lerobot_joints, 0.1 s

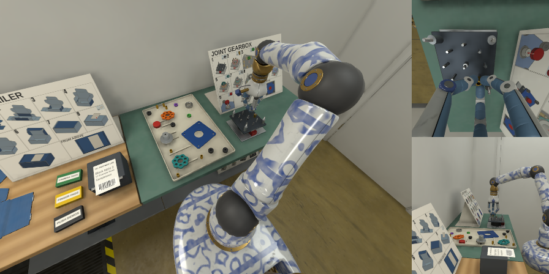R joints -101 -33 -127 91 -28 70 9, 417 -319 93, 0 0 -100, 87 -50 0, 7, tips 0 -13 147, 8 4 147, -11 6 146. Torso joints 446. Base. Camera 6 118 612, 54 -27 -80, -45 -89 0
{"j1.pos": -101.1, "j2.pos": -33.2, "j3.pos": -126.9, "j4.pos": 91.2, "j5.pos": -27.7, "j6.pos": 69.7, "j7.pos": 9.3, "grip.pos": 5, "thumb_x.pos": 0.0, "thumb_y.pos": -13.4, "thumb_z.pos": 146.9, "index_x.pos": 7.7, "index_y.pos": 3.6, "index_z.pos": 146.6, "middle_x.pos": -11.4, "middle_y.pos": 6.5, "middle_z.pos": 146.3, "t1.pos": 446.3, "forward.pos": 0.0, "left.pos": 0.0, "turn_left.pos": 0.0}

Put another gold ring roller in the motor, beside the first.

{"j1.pos": -101.2, "j2.pos": -33.7, "j3.pos": -127.2, "j4.pos": 92.0, "j5.pos": -28.3, "j6.pos": 68.5, "j7.pos": 9.8, "grip.pos": 0, "thumb_x.pos": 0.0, "thumb_y.pos": -9.1, "thumb_z.pos": 145.0, "index_x.pos": 3.6, "index_y.pos": 0.8, "index_z.pos": 144.4, "middle_x.pos": -6.3, "middle_y.pos": 2.2, "middle_z.pos": 143.6, "t1.pos": 446.3, "forward.pos": 0.0, "left.pos": 0.0, "turn_left.pos": 0.0}
